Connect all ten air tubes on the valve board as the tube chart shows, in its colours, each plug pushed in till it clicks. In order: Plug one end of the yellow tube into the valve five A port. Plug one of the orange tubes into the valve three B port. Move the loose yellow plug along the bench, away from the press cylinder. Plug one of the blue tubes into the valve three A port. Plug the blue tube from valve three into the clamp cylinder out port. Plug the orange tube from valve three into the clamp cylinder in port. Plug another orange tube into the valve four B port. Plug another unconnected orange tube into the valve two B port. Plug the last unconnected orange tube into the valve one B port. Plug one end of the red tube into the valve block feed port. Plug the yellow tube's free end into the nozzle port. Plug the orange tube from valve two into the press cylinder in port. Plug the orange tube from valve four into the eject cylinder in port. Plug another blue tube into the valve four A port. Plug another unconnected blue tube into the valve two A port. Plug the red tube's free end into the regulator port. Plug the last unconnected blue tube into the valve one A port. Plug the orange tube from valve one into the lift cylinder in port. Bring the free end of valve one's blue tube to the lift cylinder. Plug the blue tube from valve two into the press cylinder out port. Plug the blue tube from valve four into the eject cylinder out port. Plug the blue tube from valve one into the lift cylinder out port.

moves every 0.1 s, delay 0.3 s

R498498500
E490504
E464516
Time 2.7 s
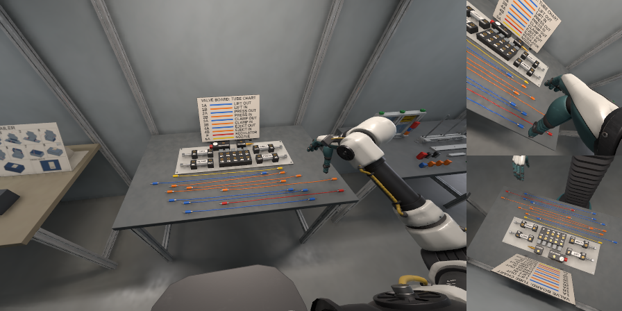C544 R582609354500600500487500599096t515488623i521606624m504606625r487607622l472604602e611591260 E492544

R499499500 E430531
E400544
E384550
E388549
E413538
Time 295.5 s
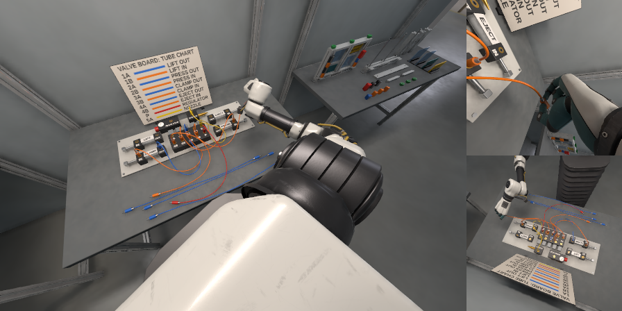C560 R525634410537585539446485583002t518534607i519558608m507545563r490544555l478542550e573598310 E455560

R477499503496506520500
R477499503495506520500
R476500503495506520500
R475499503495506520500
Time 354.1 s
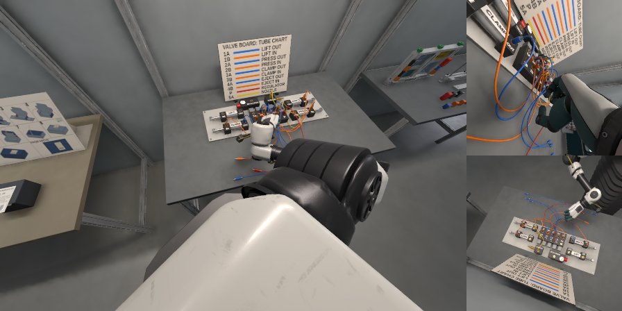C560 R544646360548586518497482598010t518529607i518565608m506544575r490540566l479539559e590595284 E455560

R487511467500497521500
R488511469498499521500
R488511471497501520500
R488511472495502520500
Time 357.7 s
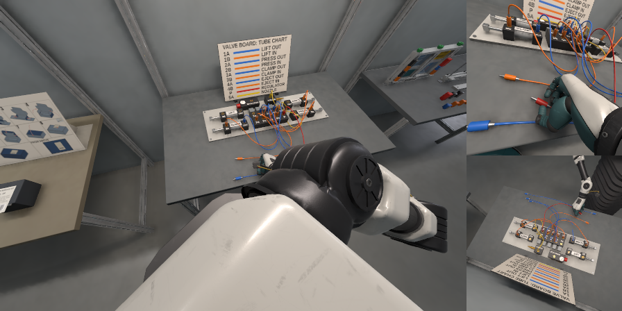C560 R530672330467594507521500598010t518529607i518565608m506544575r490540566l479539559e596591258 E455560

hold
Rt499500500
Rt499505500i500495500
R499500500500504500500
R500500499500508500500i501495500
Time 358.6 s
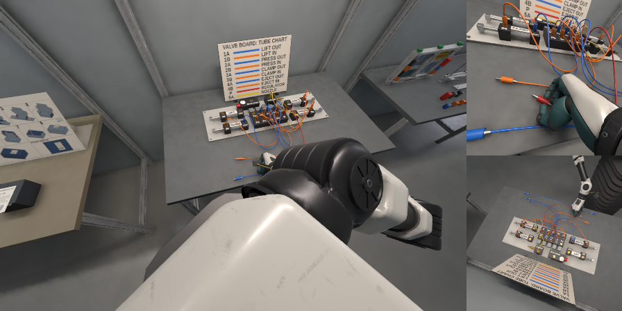C560 R530673331467594509527500596003t518533606i518560608m506544575r490540566l479539559e594594255 E455560

R499500500t501504498i501496498m500500497r500500497
Rt500502500i500498500m500500497r500500497l501501497
Rt500501500m500500497r500500497
Rm500500497r500501498
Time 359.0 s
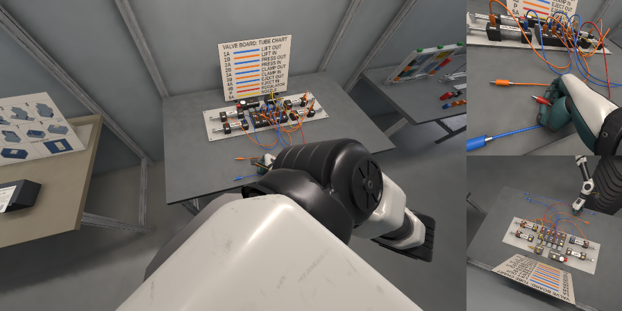C560 R531673331468594512535500594003t518533606i518558607m506544572r490540564l479539557e592596253 E455560

Rl500501499
R498497500501500499500t500504498i501495498
R498491501502499498500t501508496i502491496m500500499r500501498
R498484502504496495500t501511495i502489494m500500497l500500498
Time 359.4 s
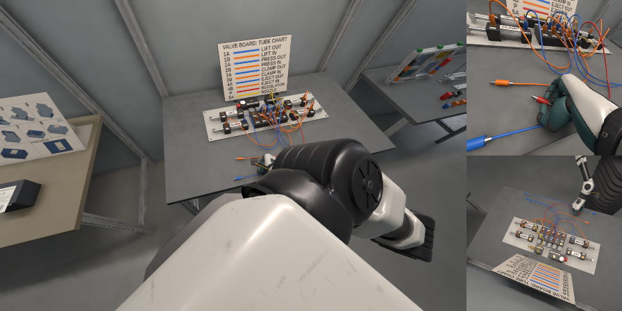C560 R531673331468594512535500594003t518533606i518558608m507544569r490541561l479540555e592596253 E455560

R498480504505493493500t501506498i501494497r500500497
R499479508507491490500t501505498m500500497r499501497l500501498
R499479512508490488500m500501498l500501498
R500479516509490486500m500501498
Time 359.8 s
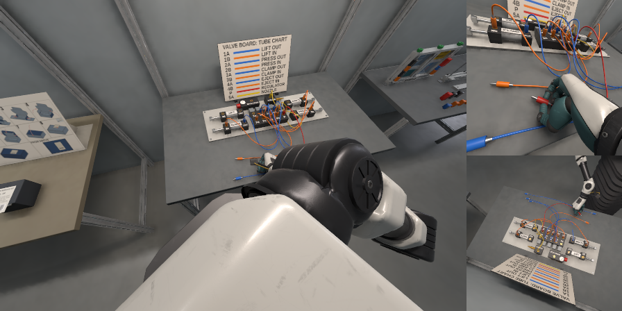C560 R531669331471595514532495595001t518534606i518557607m507544566r490542559l479541554e594594254 E455560

R500480519509489485500
R501482521510490484500
R501484522510490484500
R502485522509491483500t500506497i501494496r500501499
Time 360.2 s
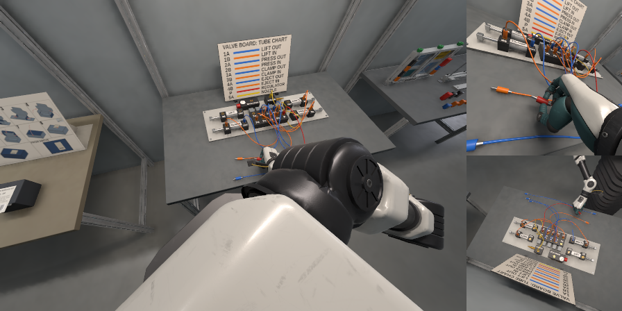C560 R532662337485596521518481597002t518534606i519558608m507545564r490542557l478542551e597590262 E455560

R503485522509491483500i501494497m500500499
R503486523509492483500t500505497
R503486523509492482500
R504486522508493482500t501506497i501493496
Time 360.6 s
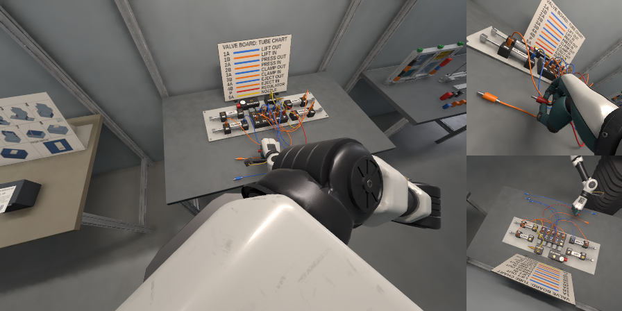C560 R534656345502595532499468595002t518534606i518558608m507545563r490543556l478541551e597588270 E455560

R506486522508494482500t501505498i501494497
R506487523508495482500
R507487523507495481500
R507487522507496480500t500506497i501493496
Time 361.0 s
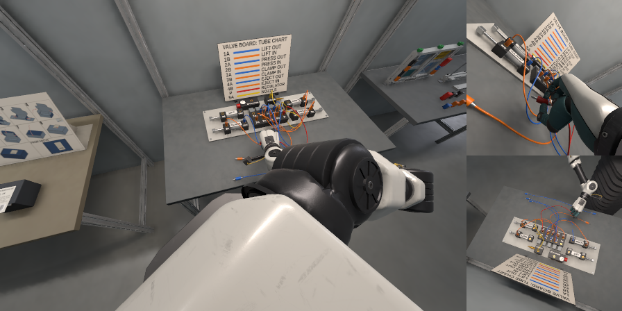C560 R537650354520588544481460590002t518534606i518558608m507545562r490543556l478542551e597587278 E455560

R509487523506496480500t500505498i501494497
R509488524506497480500t500506497i501493496
R510487524505498480500t500505498i501494497
R510487525505499480500t501506497i502493496
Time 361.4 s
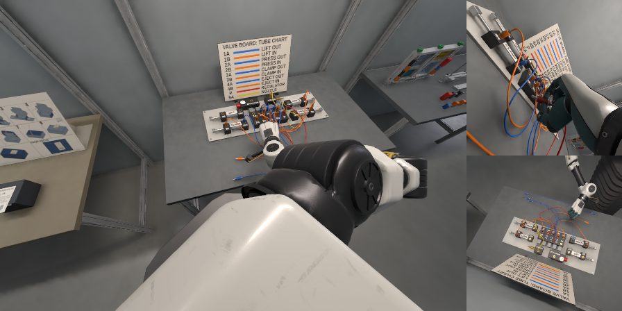C560 R541645364538576553465459584002t518534606i518558608m507545562r490543556l478542551e596587283 E455560

R511487526505499480500t501505498i501494497
R511487531504499480500
R510486536503500479500
R506486544501501481500
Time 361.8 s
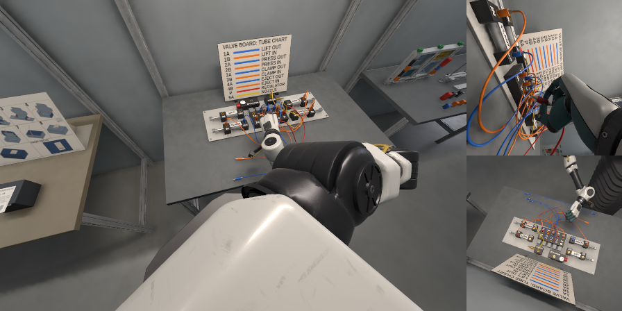C560 R546640374555560559452465580002t518534606i519558608m507545562r490543556l478542551e594586289 E455560

R502486551500502484500t500506497i501493496
R496488555498503489500t501508496i502492495
R490490557497504495500t501509495i502491494
R484493557496505500500t501511495i502489494
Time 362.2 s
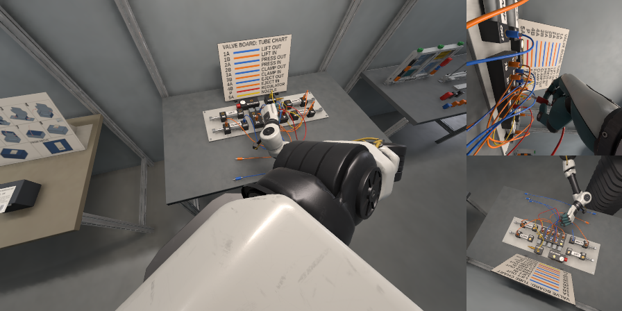C560 R551635389568542560445476580002t518534606i518558608m507545562r490543556l478542551e589591296 E455560

R479495555495505503500t501512494i502488493
R474498554493503505500t501513493i503487492
R469501552492501506500
R467508547491499506500t501515492i503485491
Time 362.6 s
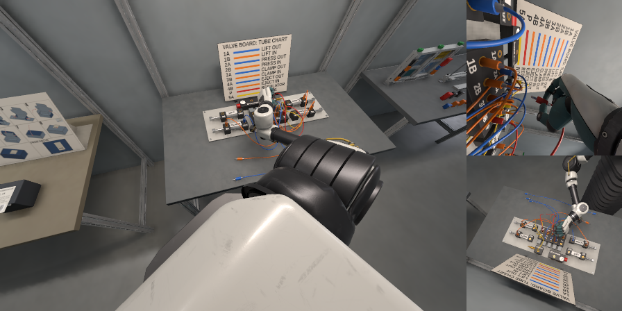C560 R548632410575540553449483584002t518534606i518557608m507545562r490543556l478542551e570605303 E455560

R467518542489497507500
R473529532488495506500
R483536520488494505500
R492536509490494504500
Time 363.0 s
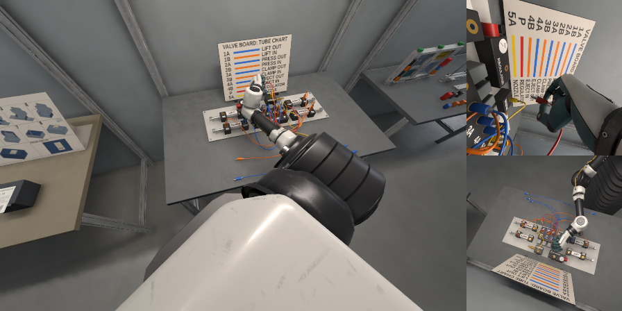C560 R538634430573551547451490587001t518534606i519557608m507545562r490543556l478542551e545609315 E455560

R497529503493495504500
R499517500497497504500
R499507499t501514493i502487492
Rt501509496i501491495
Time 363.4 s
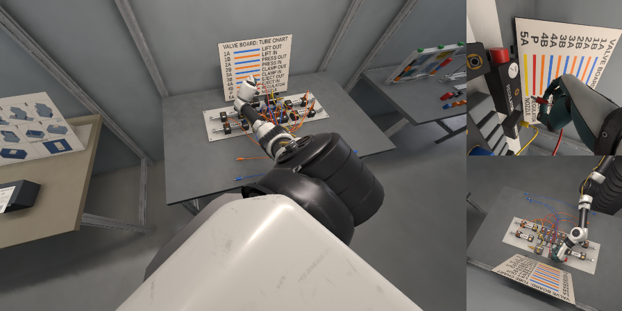C560 R532648437566561543446500584001t518534606i519557608m507545562r490543556l478542551e533607321 E455560

Rt501507497i501493496
R500498498
hold
Rt500507497
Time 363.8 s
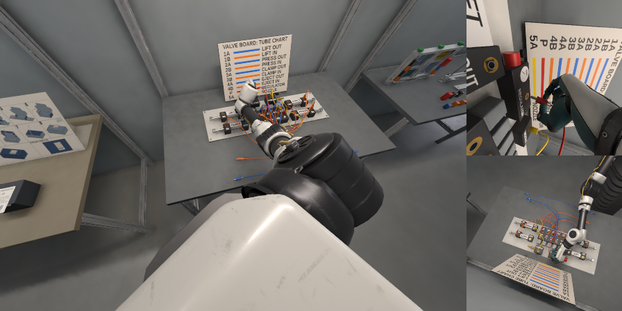C560 R531652438564564543444500583001t518534606i519557608m507545562r490543556l478542551e533606321 E455560

R501497498
R502497497
hold
hold
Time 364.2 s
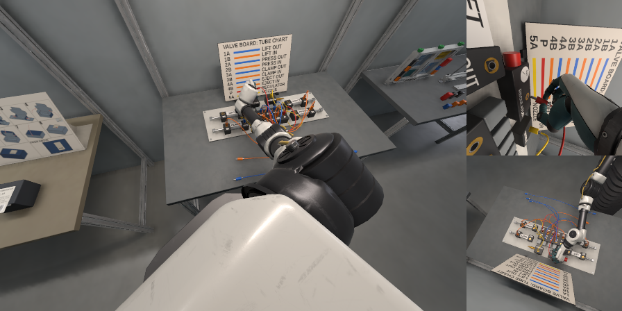C560 R531652438564564543444500583002t518534606i519557608m507545562r490543556l478542551e533606321 E455560

R500497499
hold
hold
R499499499t501506497
R498501499i501494497
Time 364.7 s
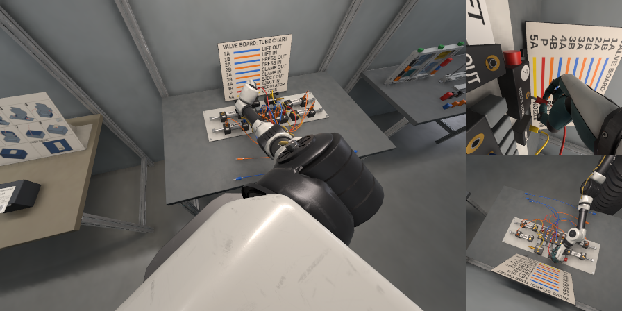C560 R532652437564564543444500583002t518534606i519557608m507545562r490543556l478542551e534607321 E455560

R498503499499500500500t500505498i500494497
R499504498t500505498
R499503497
R498502495i501495497
R496501494
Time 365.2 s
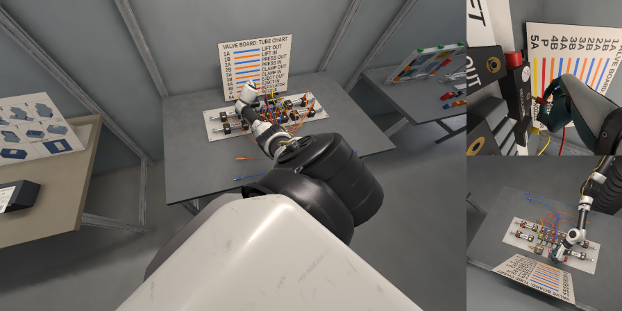C560 R531653438564564542444500583002t518534606i519557608m507545562r490543556l478542551e532606322 E455560

R495500494
R493500493i501494497
R493501493t502507497i502493496
R494503495i502492495
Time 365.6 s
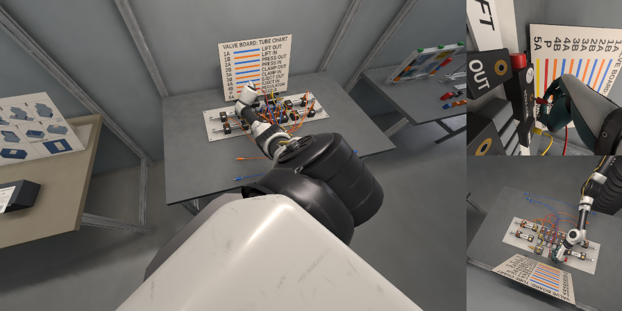C560 R530654437564564543444500583002t517534606i518557608m507545562r490543556l478542551e532607321 E455560

R498504497t502509496i502491495
R500504498t502510496i502490494
R501503498500500500500t501511495i501489494
hold
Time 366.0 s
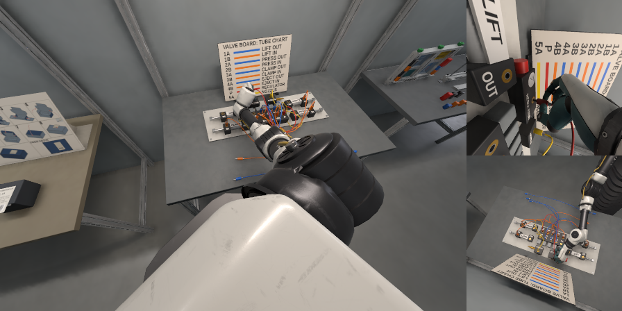C560 R528655436564564543444500583002t518534606i519557608m507545562r490543556l478542551e531608320 E455560

hold
hold
R500500498t502513493i503487492m500500501
R501501498t503519488i504481487
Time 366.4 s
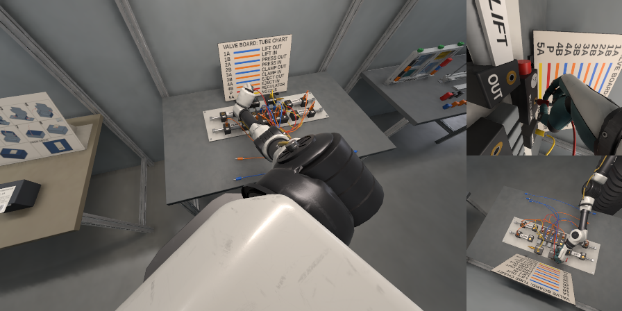C560 R528656435564564543444500583002t517534606i518558609m507545562r490543556l478542551e531608320 E455560

R501504497t504521486i505479485
R502507497
R501510497
R501513497m500500499
R501514496
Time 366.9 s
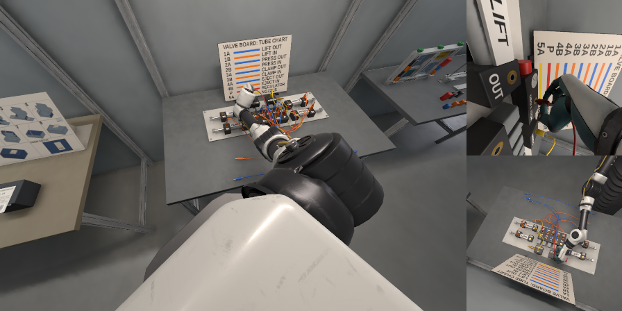C560 R528656436564564543444500583002t517534606i518558609m507545563r490543556l478542551e531608320 E455560

R502515496
R502513496
R502514496
hold
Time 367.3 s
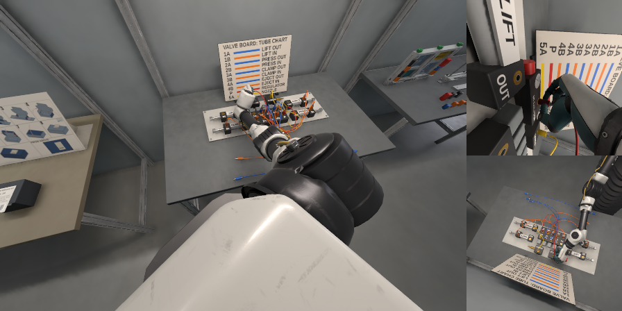C560 R529658436564564543444499583001t516535606i518558609m507545562r490543556l478542551e530608321 E455560

hold
hold
R501504498t505519490i505480486m500500501
R500498499t504509496i503490493m500499505r500498504l500499501
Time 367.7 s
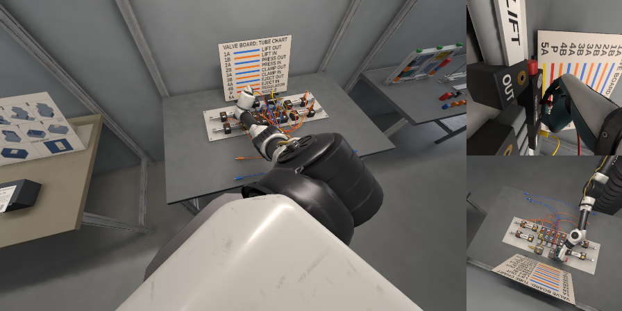C560 R529659436563564544444499583001t515535605i518558609m507545562r490543556l478542551e530608322 E455560

R500495499t503498500i500502498m500499506r500496506l501498506
R499494498t502494501i499506498m500498508r500498505l501498505
R496491496501501498500t501494502i497507499m500499507r500499504l500499503
R494486494502501496500t500495501m500500506r500500504l500500502
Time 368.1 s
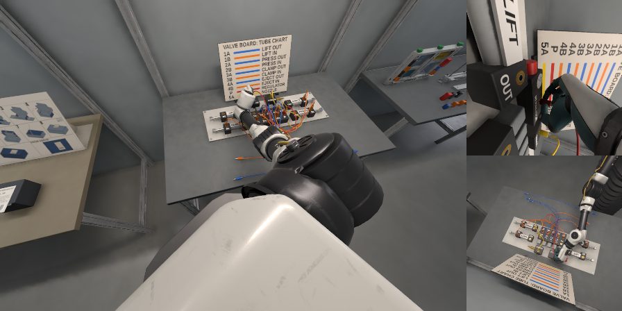C560 R529658435563564543444500583001t517535605i520558608m507544567r490541559l478540553e530608320 E455560

R489478490504502496500t500499500r500500504
R486471486507501497500i500500501
R484464477511500499500i500499500l500500502
R486461468513498500500
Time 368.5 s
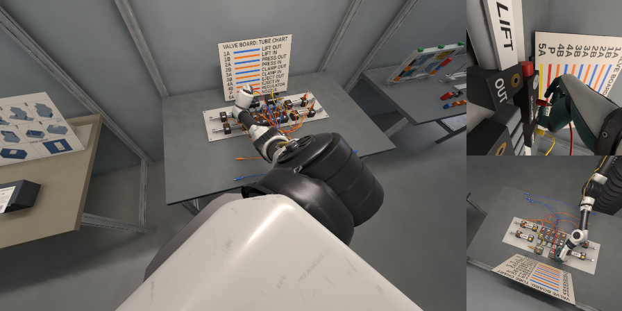C560 R527654433566561543445500584011t517528607i517565607m507543574r490540565l478539557e531609318 E455560

R490467456512495502500
R493476448510491504500l501500501
R496488442506488505500
R496495440503486505500
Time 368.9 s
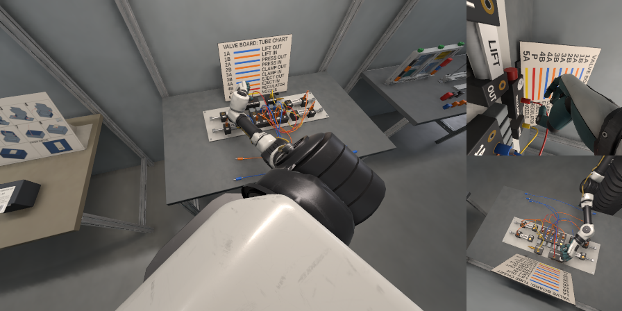C560 R521641423565554554443487581010t517529606i518565608m507543575r490540566l478539559e542615308 E455560

R496501440500486504500
R495504441498486504500
R495506441496488505500
R495507441494490506500
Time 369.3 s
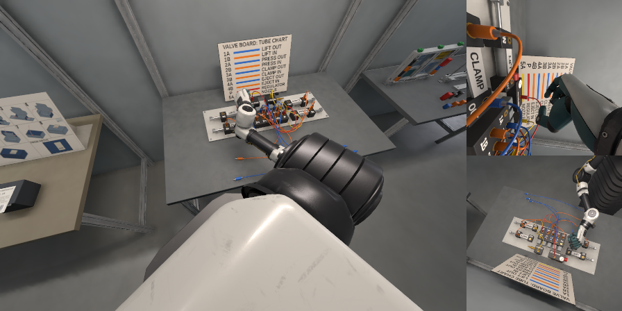C560 R518638401551554567431479570009t517529606i518565608m507543575r490540566l479539560e563615293 E455560

R495508441492493508500
R495509442490495509500
R495510443488497511500
R494511445486499513500
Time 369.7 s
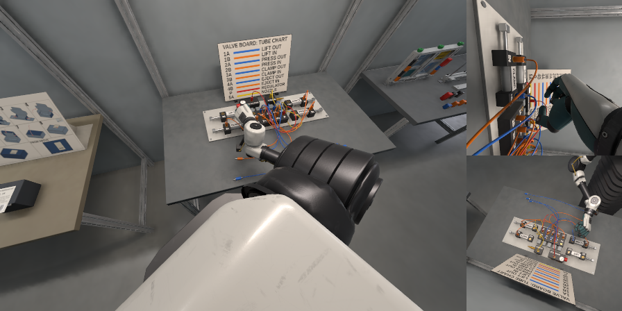C560 R516641379537562569424477561009t517529606i518565608m507543575r490540566l479539560e578609282 E455560

R494511449485501515500
R494511454485502515500
R495512460485503514500
R494512464485504514500
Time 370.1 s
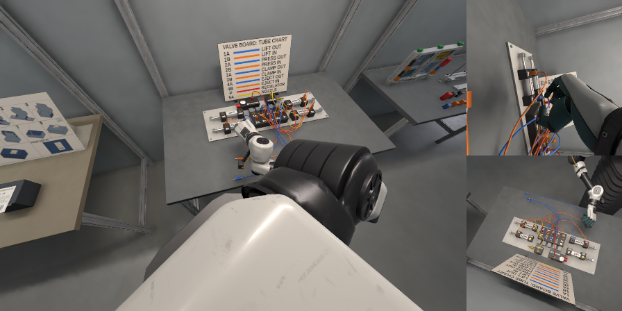C560 R514646357524578558427475563009t517529606i518565608m507543575r490540566l479539560e585605269 E455560

R494512468485505514500
R495511470485506514500
R495510473486506514500
R495510475486507513500
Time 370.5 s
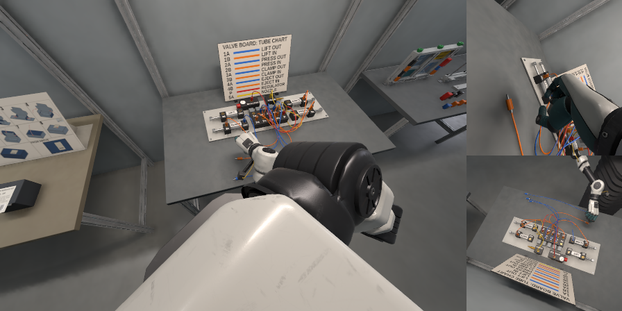C560 R512651342509591541435475572009t517529606i518565608m507543575r490540566l479539560e586603258 E455560

R495509476486508513500
R495508477486509513500
R495507477486509512500
R495507478486509512500
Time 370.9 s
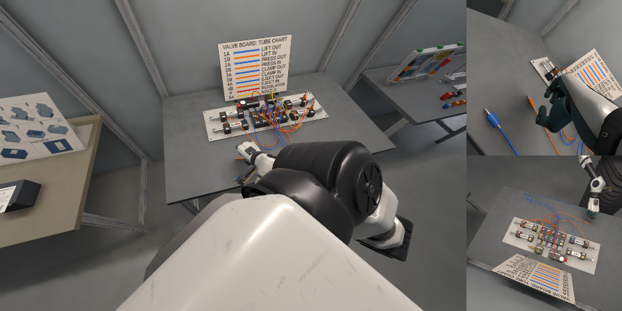C560 R510656331495597523447478582009t517529606i518565608m507543575r490540566l479539560e586602251 E455560

R495508479486510512500
R496509481487511511500
R496511483487511510500
R496512485488509508500
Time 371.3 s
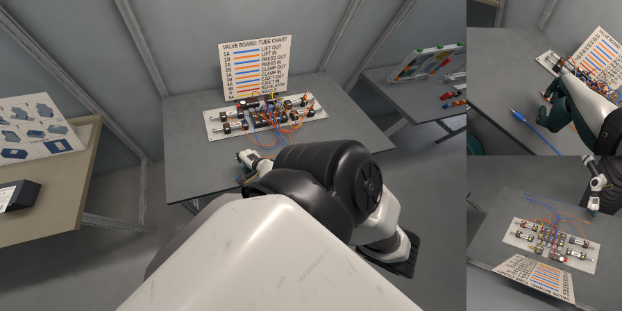C560 R508659322480598506461486591009t517529606i518565608m507543575r490540566l479539560e585601244 E455560

R497512488490507506500
R497511491493506504500
R498507495496504502500
hold
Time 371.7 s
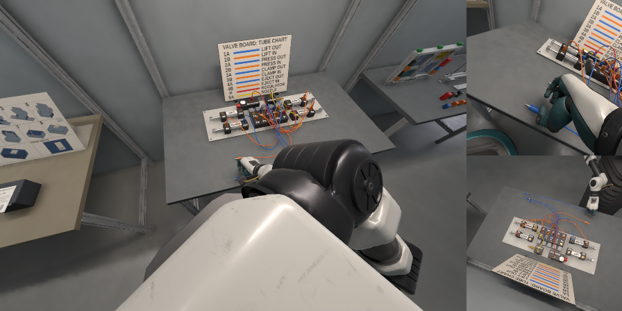C560 R507664316469595494474497597009t517529606i518565608m507543575r490540566l479539560e582602239 E455560

hold
hold
hold
hold
R497499501
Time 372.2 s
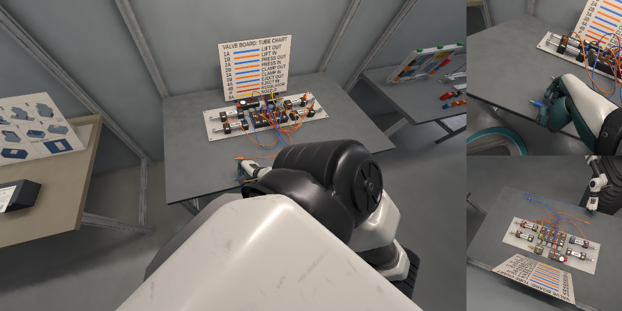C560 R506666315467594492478500597009t517529606i518565608m507543575r490540566l479539560e581602237 E455560

R496500502
hold
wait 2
R499505499
R499510499
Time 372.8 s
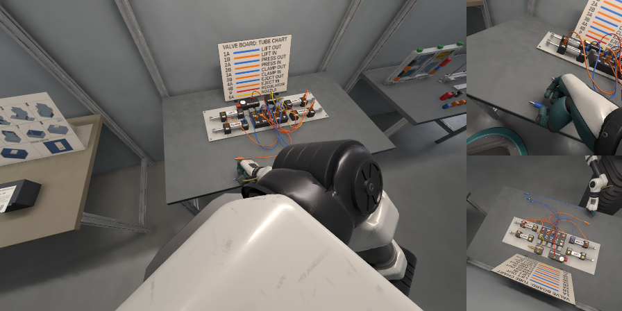C560 R506666315467594492478500597009t517529606i518565608m507543575r490540566l479539560e580603237 E455560

R499514499
R499514499
R499512500
R499508500
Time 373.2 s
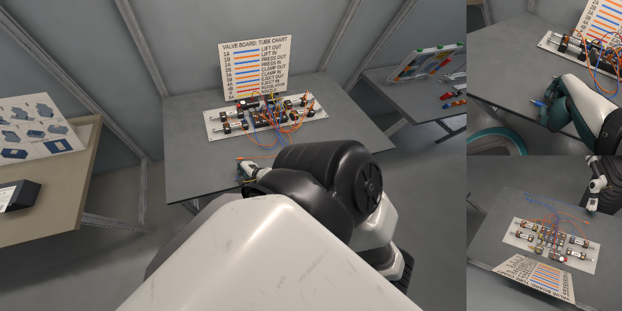C560 R506669315467594492478500597009t517529606i518565608m507543575r490540566l479539560e579604237 E455560

hold
R499501500
hold
hold
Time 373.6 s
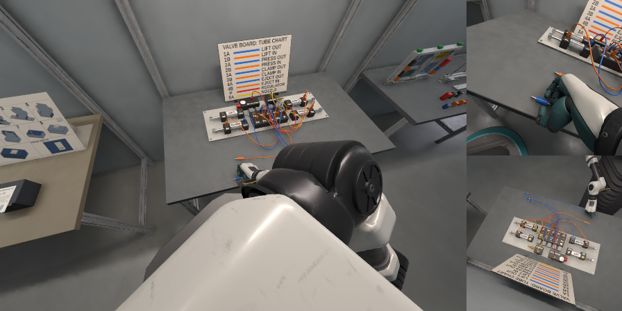C560 R506673315467594492478500597009t517529606i518565608m507543575r490540566l479539560e577605236 E455560

Rt500505500i501495500
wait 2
Ri500495500
Rt500497500i500499500
Rt500500499i500498499m500500498r500500499l500500499
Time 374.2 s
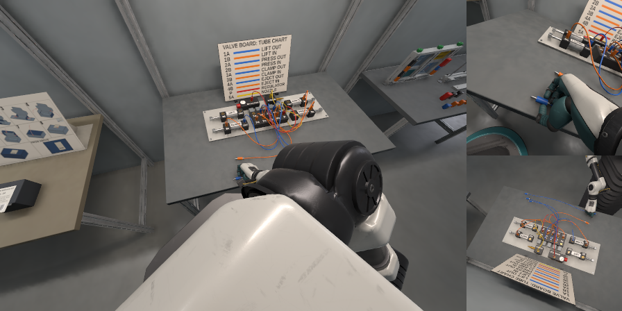C560 R506673315467594492478500597004t518533606i518561608m507543575r490540566l479539560e577605236 E455560

Rt500502498i500498498m500500497r500500497l500500497
Rt500504499i500497499m500500497
R498499500m500500497r500500497l501500497
Rt500501500m500500497r500500497l501501498
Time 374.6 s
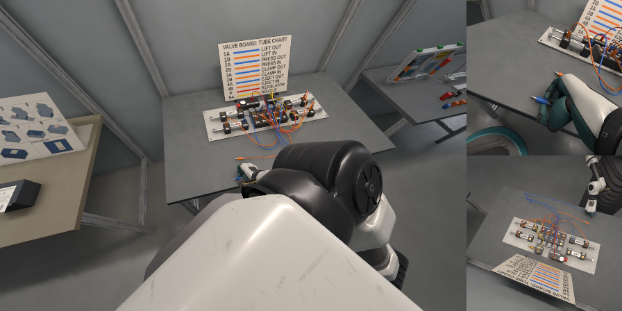C560 R506673315467594492478500597004t518532606i518559607m507543574r490540566l479539559e577605236 E455560

Ri500498500m500500497l500501498
Rm500500497r500501498
hold
R498496500501499500500t500503498i501496498r500501499
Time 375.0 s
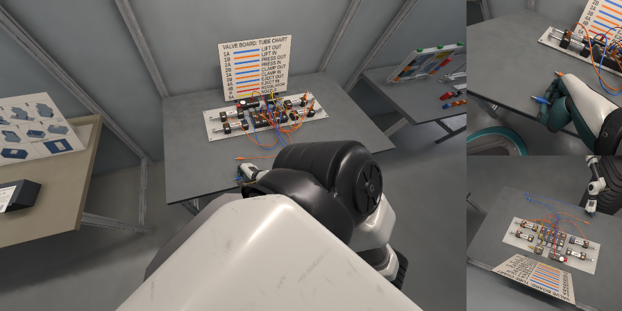C560 R506673315467594492478500597002t518533606i518558607m507543570r490540562l479540555e577606236 E455560

R498490500502498500500t500506497i501494497m500501499r500501499l500500499
R499481500505496499500m500501498r500501498l500501498
R499473501508494497500t500506498i501493497m500500497r500501497
R500471504511492494500m500500497l500501498
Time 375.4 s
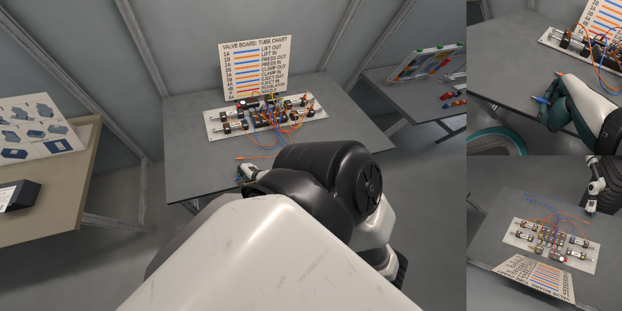C560 R506672315467594493477499597002t518534606i518558608m507544567r490541560l478540555e578605236 E455560

R501474511512492491500m500501498r500501498
R503480518513492488500l500500498
R504485523513493486500
R505488526513494485500
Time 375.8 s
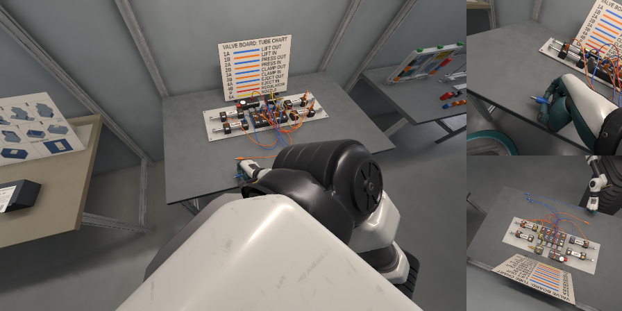C560 R507663316472596501469490594002t517534606i518558608m507544564r490542557l478542552e581602236 E455560

R506489530513496484500
R507490533513498483500
R508491536513500483500
R509493539512503483500t501507496i501492496m500500499r499501499
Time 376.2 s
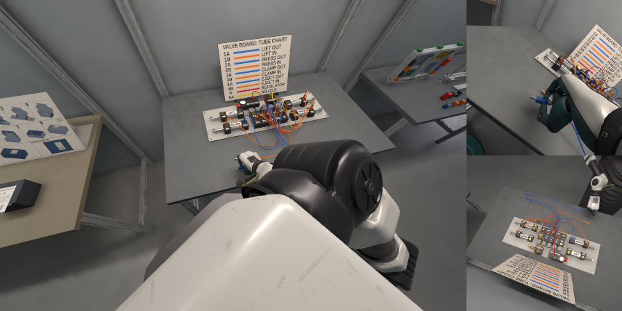C560 R510658326490598516458481589002t517534606i518558608m507545563r490542556l478541551e583603244 E455560

R511493542511505483500t502509495i502491495
R512493543510508483500t501511495i502490494
R514492542510509483500t501512494i502488493
R516491538508511484500t501513494i502487493
